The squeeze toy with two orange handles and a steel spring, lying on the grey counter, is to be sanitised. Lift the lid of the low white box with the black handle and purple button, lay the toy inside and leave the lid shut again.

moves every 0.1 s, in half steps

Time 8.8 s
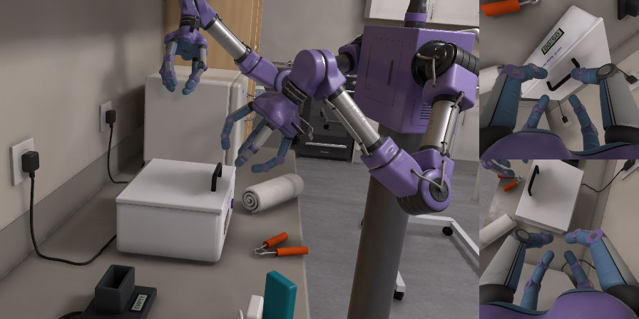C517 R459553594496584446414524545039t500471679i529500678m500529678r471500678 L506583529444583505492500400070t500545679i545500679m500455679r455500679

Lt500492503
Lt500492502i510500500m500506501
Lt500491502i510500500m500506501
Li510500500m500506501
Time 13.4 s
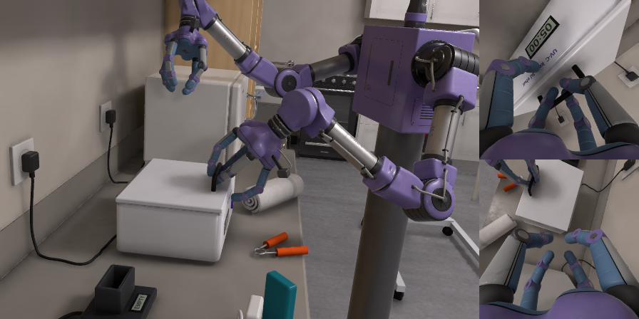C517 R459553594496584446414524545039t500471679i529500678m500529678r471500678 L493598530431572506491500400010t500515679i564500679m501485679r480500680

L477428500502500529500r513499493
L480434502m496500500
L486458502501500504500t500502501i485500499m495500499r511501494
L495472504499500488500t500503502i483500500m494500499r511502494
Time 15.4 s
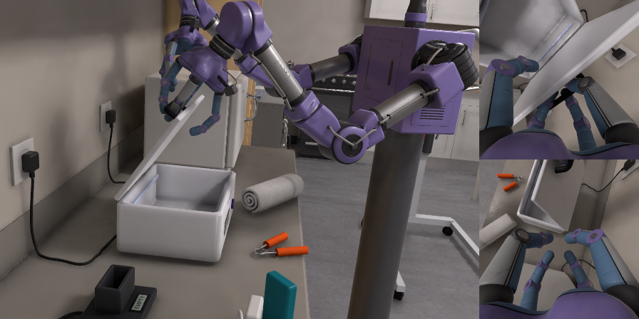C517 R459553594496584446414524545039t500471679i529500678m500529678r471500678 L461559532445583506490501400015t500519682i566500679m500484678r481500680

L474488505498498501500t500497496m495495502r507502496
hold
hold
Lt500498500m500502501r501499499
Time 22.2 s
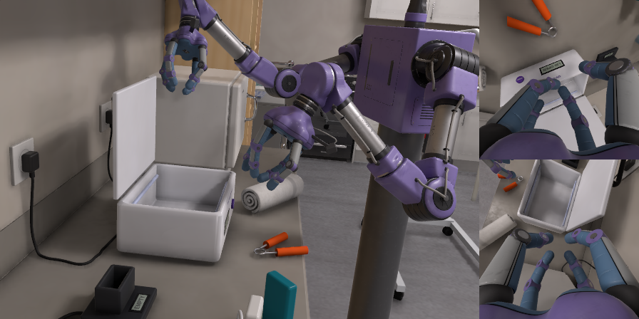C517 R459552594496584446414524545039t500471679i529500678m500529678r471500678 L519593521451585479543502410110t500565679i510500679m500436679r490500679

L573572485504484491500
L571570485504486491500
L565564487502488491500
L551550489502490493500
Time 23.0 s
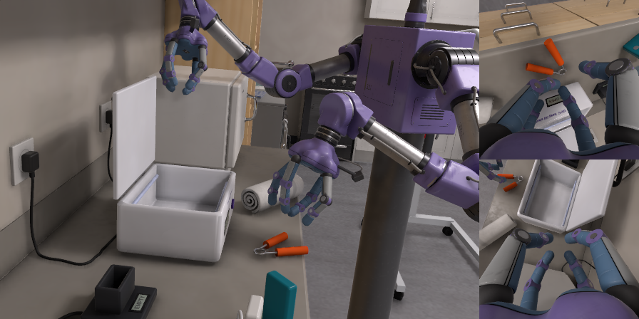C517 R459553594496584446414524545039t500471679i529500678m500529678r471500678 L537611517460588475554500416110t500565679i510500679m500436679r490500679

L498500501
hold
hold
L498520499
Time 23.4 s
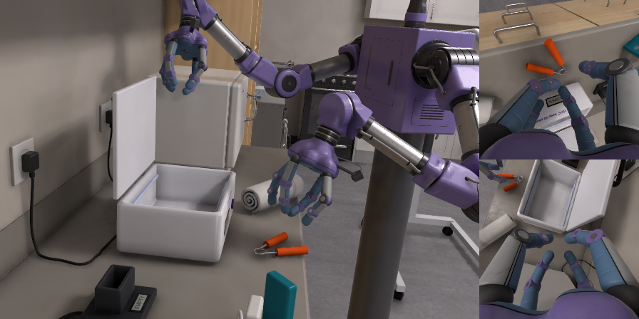C517 R459553594496584446414524545039t500471679i529500678m500529678r471500678 L537611517461588475554500416110t500565679i510500679m500436679r490500679

L495542497
L493558496
L493562496
L493552498
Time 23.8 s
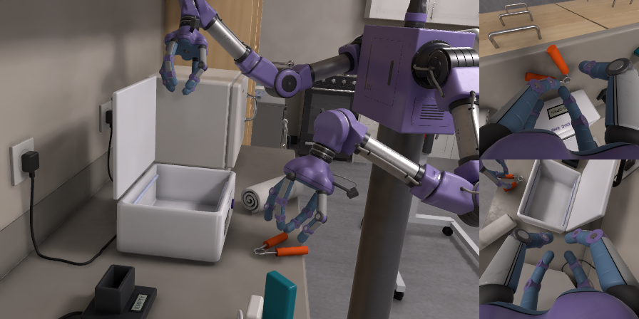C517 R459552594496584446414524545039t500471679i529500678m500529678r471500678 L535623516461589475554500416110t500565679i510500679m500436679r490500679

L495540497
L495534497
L495532497
L496530499500498500500
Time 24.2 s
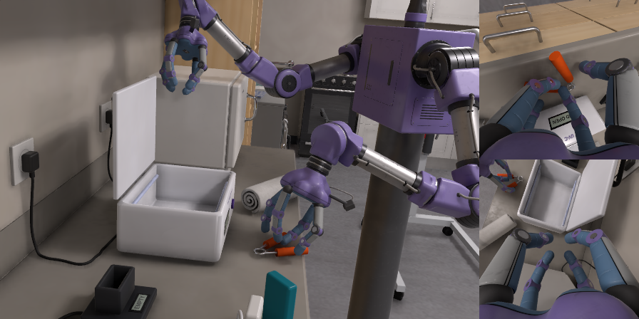C517 R459552594496584446414524545039t500471679i529500678m500529678r471500678 L534630516461588475554500416110t500565679i510500679m500436679r490500679

L498528499
hold
L500506500
hold
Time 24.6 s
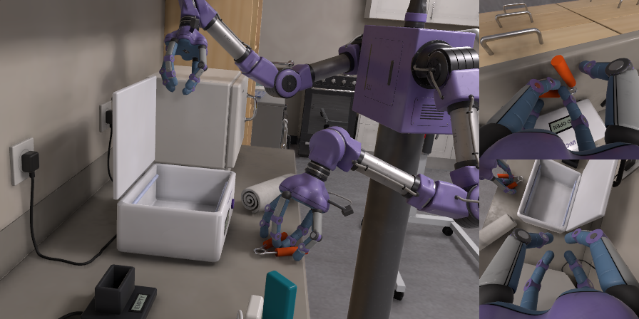C517 R459553594496584446414524545039t500471679i529500678m500529678r471500678 L534633516461589475555500416110t500565679i510500679m500436679r490500679

hold
Lt500495500i496500500m500505500r504500500
hold
Lt500495500m500505500
Lt500495500m500505500
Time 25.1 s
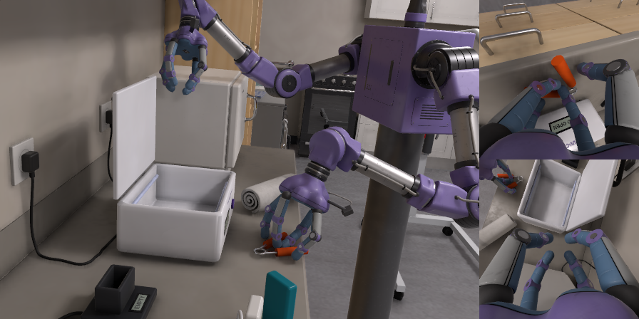C517 R459553594496584446414524545039t500471679i529500678m500529678r471500678 L534633516461588475555500416100t500560679i509500680m500440679r491500680

Lt500495500m500505500
Lt500495500m500505500
Lt500495500m500505500
Lt500495500m500505500
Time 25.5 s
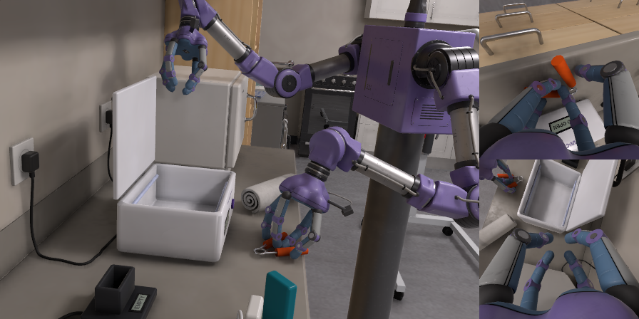C517 R459552594496584446414524545039t500471679i529500678m500529678r471500678 L534633516461588475555500416088t500553679i508500680m500446679r491500680

Lt500495500m500505500
Lt500495500m500505500
Lt500495500m500505500
Lt500495500m500505500
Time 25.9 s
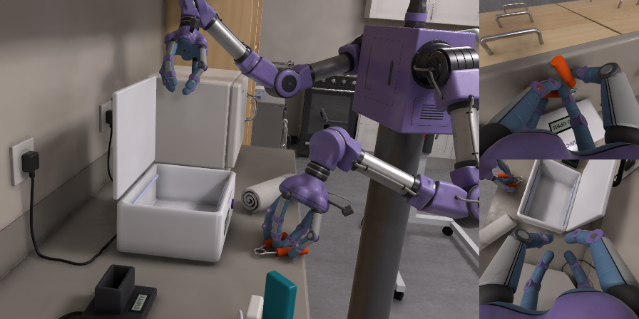C517 R459552594496584446414524545039t500471679i529500678m500529678r471500678 L534633516461588475555500416076t500547679i508500680m500452679r491500680

Lt500495500m500505500
Lt500496499i491500496m500506498r508500496
Lt500489496i480500488m500517494r519500489
Lt500482492i470500479m500527488r528500480
Lt500480491i468500477m500529488r531500477
Lt500480492i467500478r532500479
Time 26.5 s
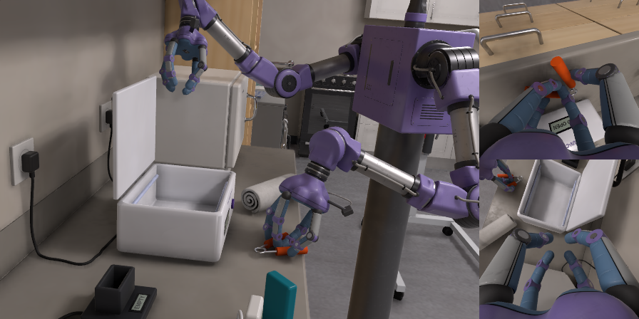C517 R459553594496584446414524545039t500471679i529500678m500529678r471500678 L534633515461588475555500416065t500542677i507500680m500458677r493500679

Li466500480m500524491
Li465500479r532500479
Li464500478m499522491r535500479
hold
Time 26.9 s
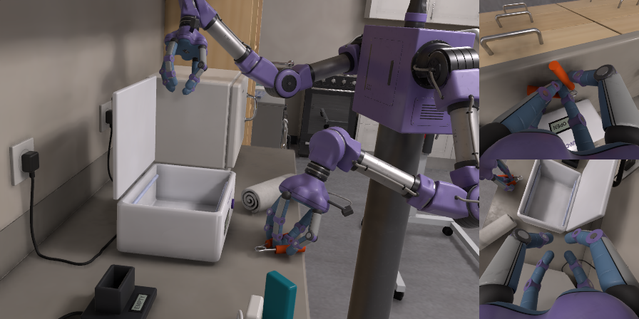C517 R459553594496584446414524545039t500471679i529500678m500529678r471500678 L534633516461588475555500416055t500538676i505500682m500463676r492500682

Lt500485494i464500476r538500477
hold
Lt500485494m500519492r539500475
hold
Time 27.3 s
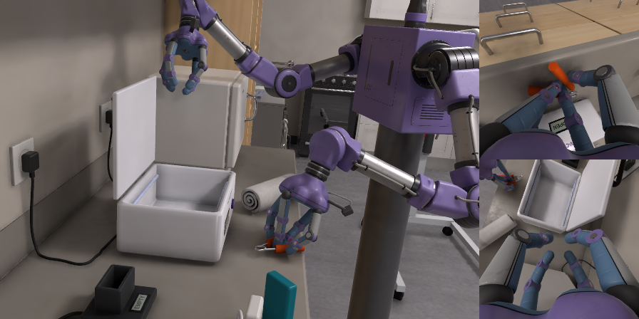C517 R459552594496584446414524545039t500471679i529500678m500529678r471500678 L534633516461588475555500416053t500536676i506500682m500464676r493500682

hold
Lt500485494i462500475m500520492r538500475
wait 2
Lm500521491
hold
L502498499
L502484501
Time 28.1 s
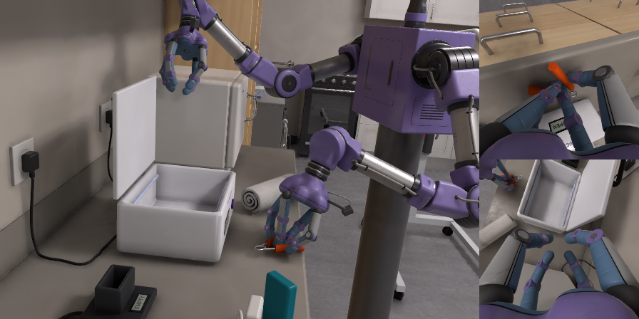C517 R459553594496584446414524545039t500471679i529500678m500529678r471500678 L534633516461588475555500416052t500536677i507500682m500464676r494500682

L505466503
L506442505500502500500
L507426504500504500500
L507406504500508500500
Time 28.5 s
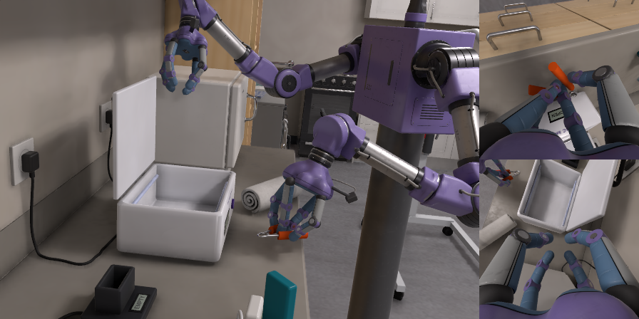C517 R459553594496584446414524545039t500471679i529500678m500529678r471500678 L535622516460588475554500416052t500536677i507500682m500464676r494500682

L506394505498512499500
L505388503497518497500
L499388502499524496500
L481402506498530494500
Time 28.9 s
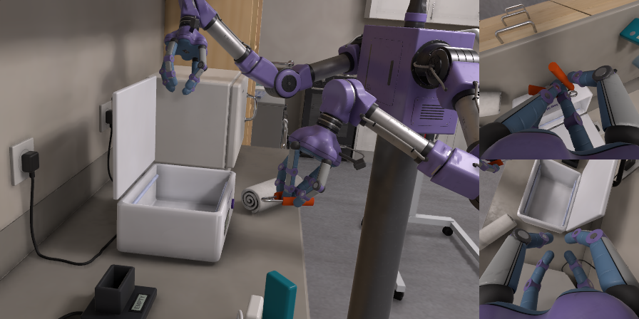C517 R459553594496584446414524545039t500471679i529500678m500529678r471500678 L536600517459588478543498410052t500536677i507500682m500464676r494500682

L460422514496534495500
L447454518497532497500
L446480516497526497500
L446496516499524496500
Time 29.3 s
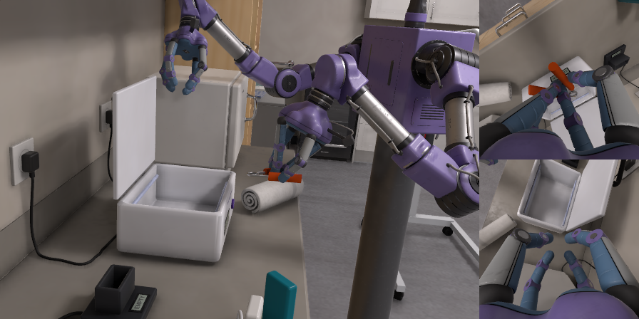C517 R459552594496584446414524545039t500471679i529500678m500529678r471500678 L527589520458590486522495403052t500536677i507500682m500464676r494500682

L437498519497526497500
L425498522494530495500
L414498527494534495500
L408500529496536495500
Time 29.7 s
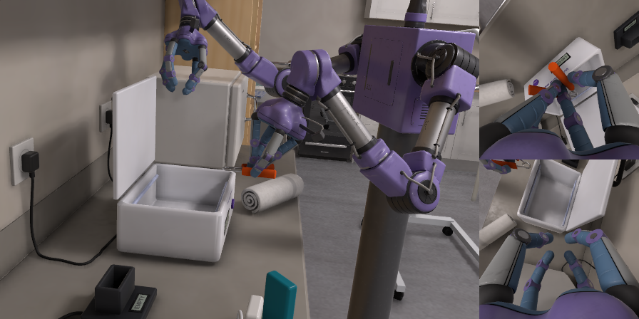C517 R459553594496584446414524545039t500471679i529500678m500529678r471500678 L511589525459591494500493400052t500536677i507500682m500464676r494500682

L408500527496538495500
L408498527494538495500
L408498527495536497500
L408498527495536497500
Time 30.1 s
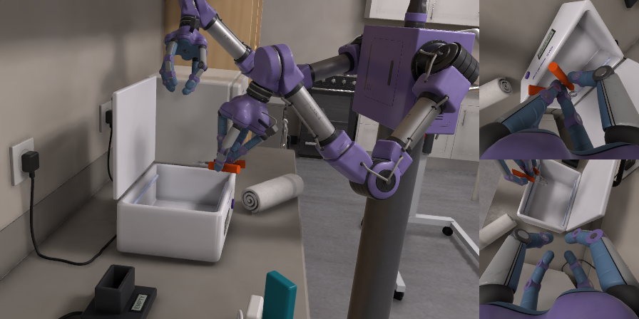C517 R459553594496584447414524545039t500471679i529500678m500529678r471500678 L492589531463593503472491404052t500536677i507500682m500464676r494500682

L410500526495538497500
L412502526494538495500
L423514523496536495500
L438534516500536494500
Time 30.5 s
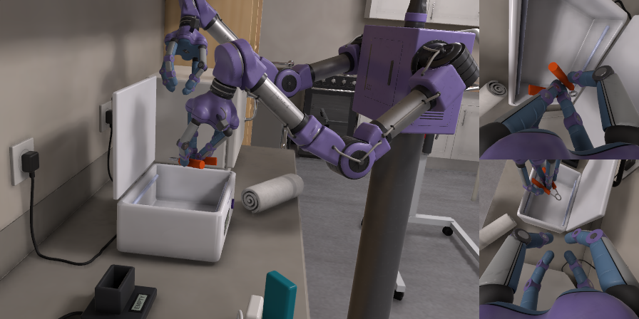C517 R459553594496584446414524545039t500471679i529500678m500529678r471500678 L474590537469595510446491416052t500536677i507500682m500464676r494500682

L459556508502534493500
L480574502504532493500
L492574500504528493500
L497560497504520493500
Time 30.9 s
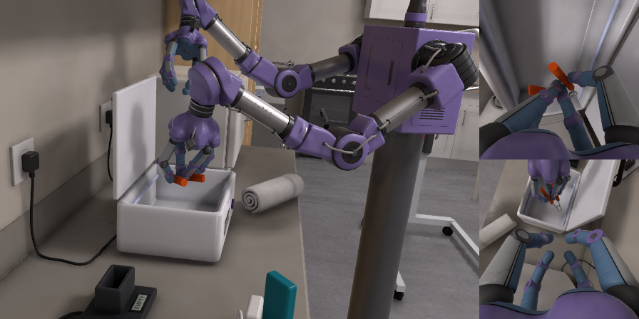C517 R459552594496584446414524545039t500471679i529500678m500529678r471500678 L469604538480596519427498432052t500536677i507500682m500464676r494500682

L499536496503512495500t500484493
L501516498
hold
hold
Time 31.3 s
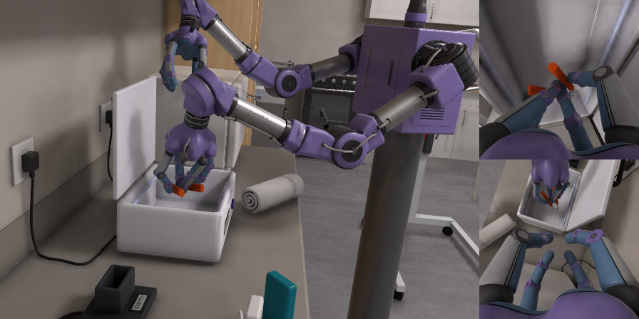C517 R459553594496584446414524545039t500471679i529500678m500529678r471500678 L469609538483596521423501436051t500535677i507500682m500464676r494500682

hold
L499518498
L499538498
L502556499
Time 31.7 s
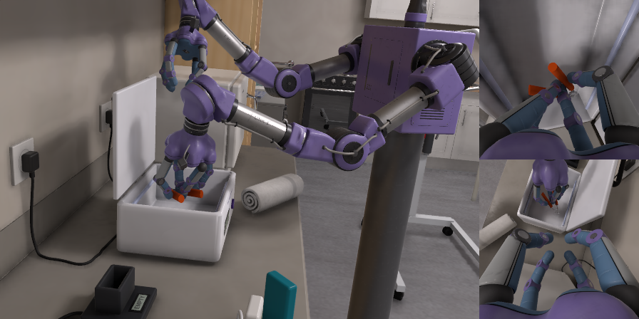C517 R459553594496584446414524545039t500471679i529500678m500529678r471500678 L469614538483596521424501436051t500535677i507500682m500464676r494500682

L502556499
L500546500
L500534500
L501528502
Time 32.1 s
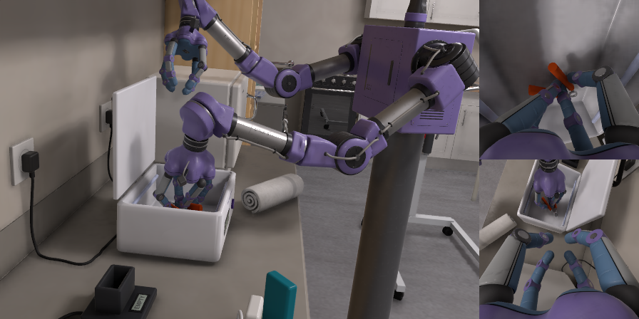C517 R459553594496584446414524545039t500471679i529500678m500529678r471500678 L469623538483596521424501436051t500535677i507500682m500464676r494500682

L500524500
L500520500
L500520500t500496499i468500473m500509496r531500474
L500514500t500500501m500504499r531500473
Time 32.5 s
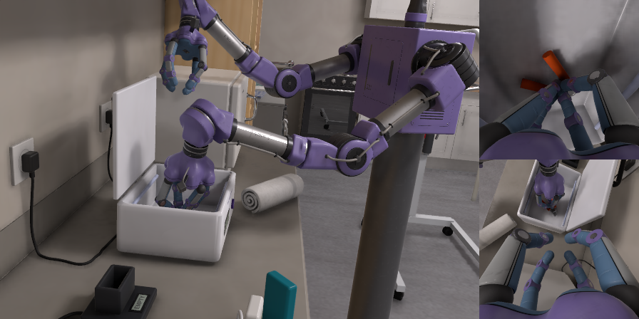C517 R459552594496584446414524545039t500471679i529500678m500529678r471500678 L468627538482596521424500436013t500517668i507500682m500485668r494500682

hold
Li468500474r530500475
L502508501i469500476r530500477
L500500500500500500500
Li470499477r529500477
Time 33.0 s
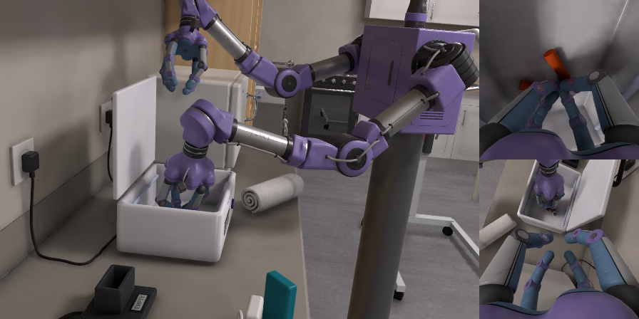C517 R459552594496584446414524545039t500471679i529500678m500529678r471500678 L468627538482596521424500436012t500517669i507501680m500486668r494500679

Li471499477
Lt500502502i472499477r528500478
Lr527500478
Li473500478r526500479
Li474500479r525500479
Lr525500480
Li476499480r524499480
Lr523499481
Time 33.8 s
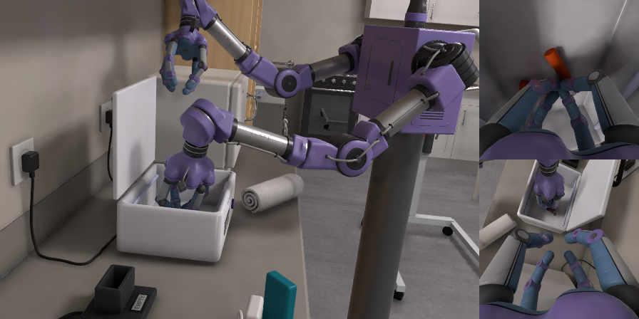C517 R459552594496584446414524545039t500471679i529500678m500529678r471500678 L468626538482596521424499436012t500517670i507501677m500486668r494500676

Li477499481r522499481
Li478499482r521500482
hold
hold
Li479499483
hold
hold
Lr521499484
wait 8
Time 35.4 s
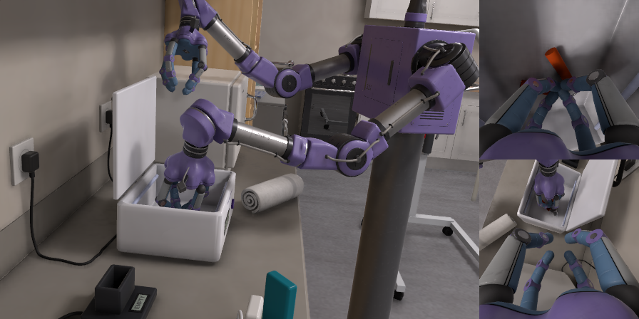C517 R459552594496584446414524545039t500471679i529500678m500529678r471500678 L468627538482596521424500436013t500518670i507501675m500486668r494500674

hold
hold
L500480500i482500486r518500486
L500454500t500505503i489500491m500496503r510500491
L498424501496498507500t500514505i516499501m500484507r483500501
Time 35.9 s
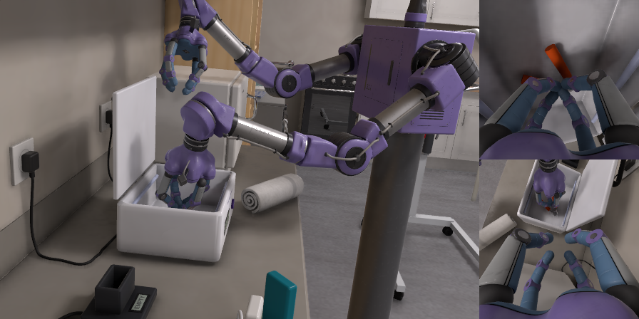C517 R459553594496584446414524545039t500471679i529500678m500529678r471500678 L468620538481596521424499435018t500521672i507501674m500484669r493501673

L500408500493496512500t500521507i536499504m500474510r464499504
L501398502491496517500t500519506i542499506m500476508r458499506
L498396501489496520500i531500505r469500505
L493396498490496524500i514500501m500493502r486500502
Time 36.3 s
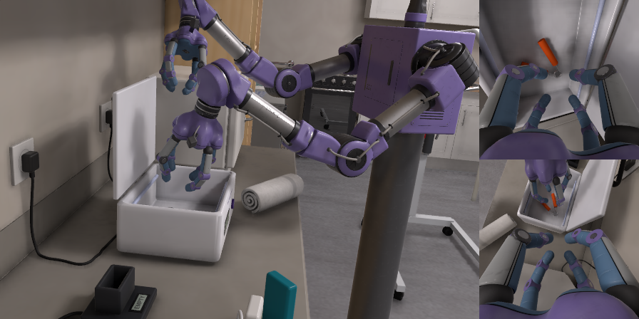C517 R459552594496584446414524545039t500471679i529500678m500529678r471500678 L468599538467594513427484433063t500542679i546500679m500459678r454500679

L488398495493496525500i502500500r497500500
L485400492497498524500r501500500
L481400491499500523500i498500500r502500500
L478398490499500525500i498500500r502500500
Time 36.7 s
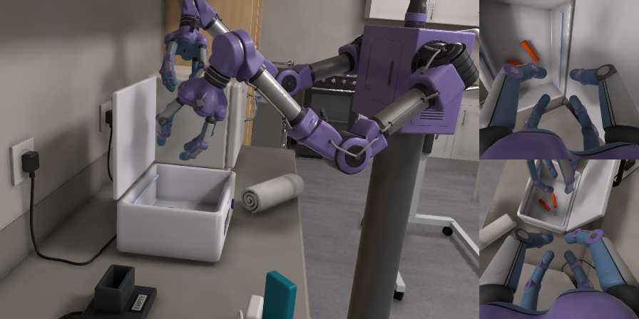C517 R459552594496584446414524545039t500471679i529500678m500529678r471500678 L464577536451587509432469433065t500542679i546500679m500458679r454500679

L479398492499500525500i498500500r502500500
L481398491499500525500i498500500r502500500
L481400491499500523500
L483404492499498523500
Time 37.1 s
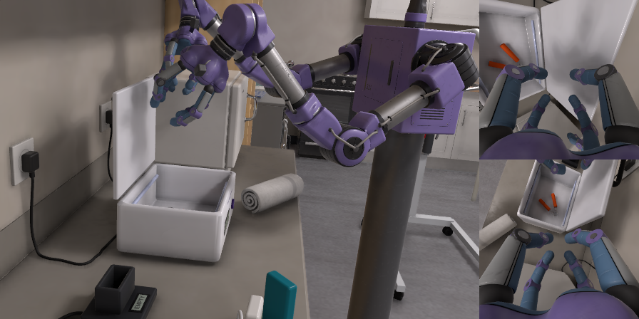C517 R459553594496584446414524545039t500471679i529500678m500529678r471500678 L459555534437577508439457433065t500542679i544500679m500458679r456500679

L486412494498498521500i499500500r501500500
L491430496496498516500
L493452498497498511500i499500500r501500500
L496476499i499500500r501500500
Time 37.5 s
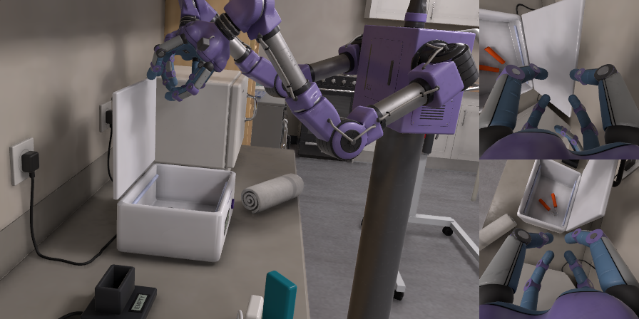C517 R459553594496584446414524545039t500471679i529500678m500529678r471500678 L457542533429570506445450434065t500542679i544500679m500458679r456500679

hold
hold
hold
L478502502
L452506506
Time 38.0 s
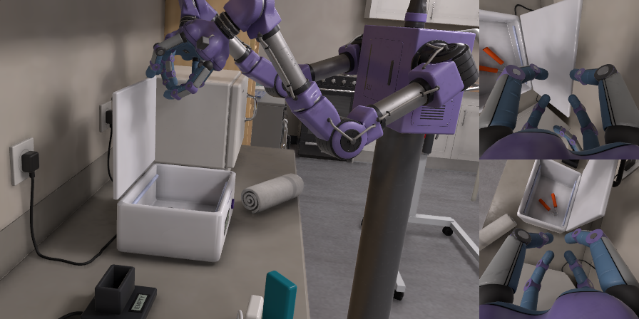C517 R459552594496584446414524545039t500471679i529500678m500529678r471500678 L455542533429570506445450433065t500542679i543500679m500458679r457500679

L431506508
L425510507
L437520506
L457534504
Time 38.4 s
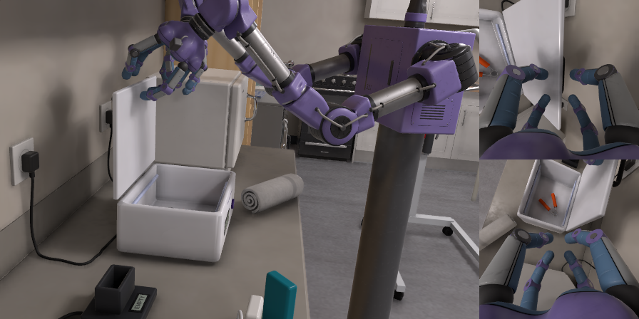C517 R459553594496584446414524545039t500471679i529500678m500529678r471500678 L441544535429570506444450434065t500542679i543500679m500458679r457500679

L494538500499500504500
L528536496500500508500
L562528492502500514500
L583520492502500522500
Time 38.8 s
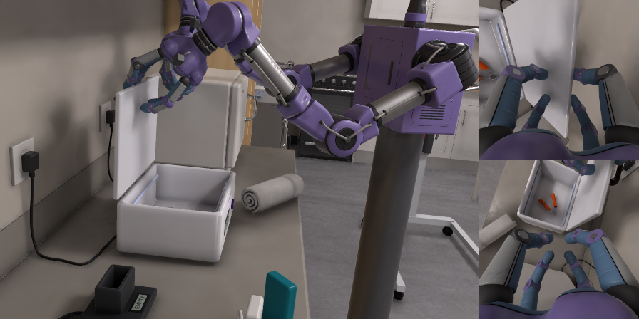C517 R459553594496584446414524545039t500471679i529500678m500529678r471500678 L445551534425566506447447433066t500543679i543500679m500457679r457500679

L591520490502500529500
L588526493503500530500
L586534494505500530500
L583538492504502528500
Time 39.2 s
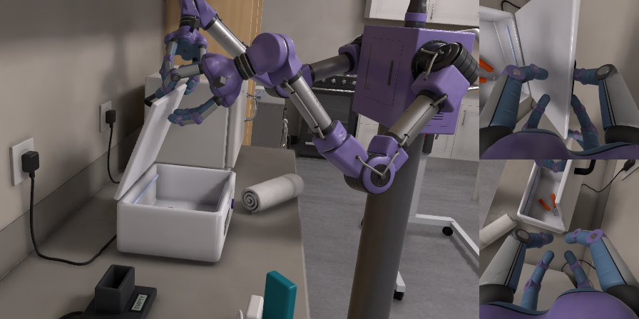C517 R459553594496584446414524545039t500471679i529500678m500529678r471500678 L463555532413549506460438432066t500543679i543500679m500457679r457500679

L583544492503502526500
L585550492504502520500
L588558493502502514500
L584570494
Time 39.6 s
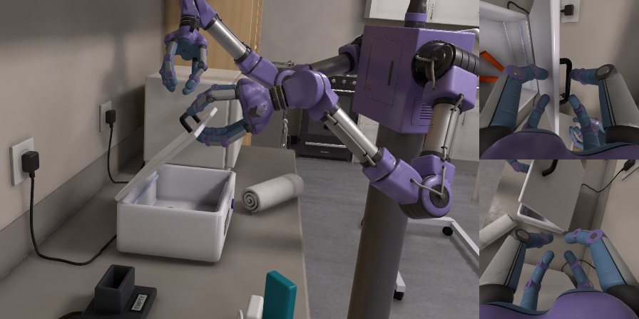C517 R459552594496584446414524545039t500471679i529500678m500529678r471500678 L481565531407535507470434432066t500543679i543500679m501457679r457500679

L576582494501502504500
L561588495501502504500
L551590495501502504500
L535580498501502504500
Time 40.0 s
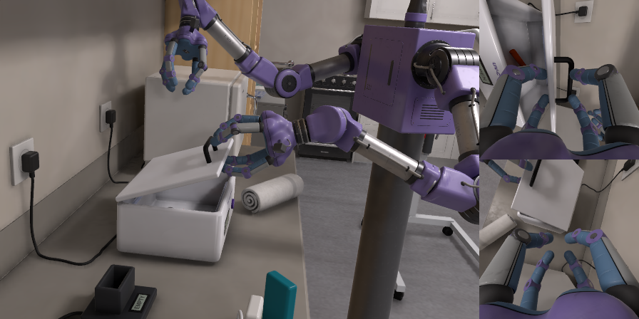C517 R459552594496584446414524545039t500471679i529500678m500529678r471500678 L495583530406532508472433431066t500543679i543500679m501457679r457500679

L524566497
L520550498i499501500m499501500
L522536498501500496500
L522522498499500490500
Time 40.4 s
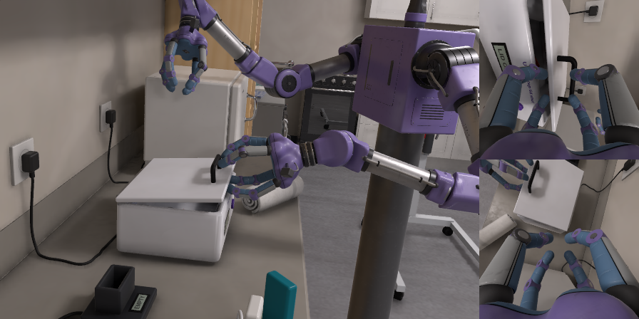C517 R459552594496584446414524545039t500471679i529500678m500529678r471500678 L500595530406532508472433431067t500543679i543500679m500457679r457500679

L518516499497500484500m499502499
L510520499498500478500
L501526498498500471500m500501500
L496528499498500473500m500499500
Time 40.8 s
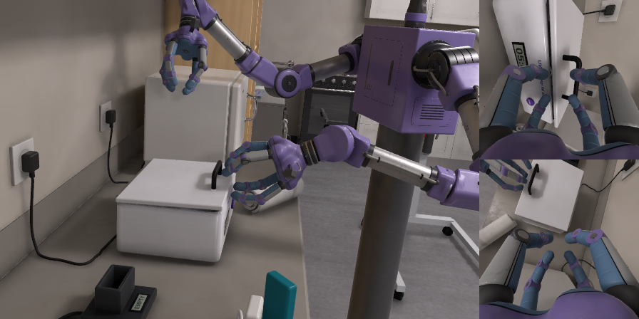C517 R459552594496584446414524545039t500471679i529500678m500529678r471500678 L502600529411546508462437432065t500543679i543500679m499458679r457500679

L494528502498500478500
L496528501
L498528501500500494500
L500528500
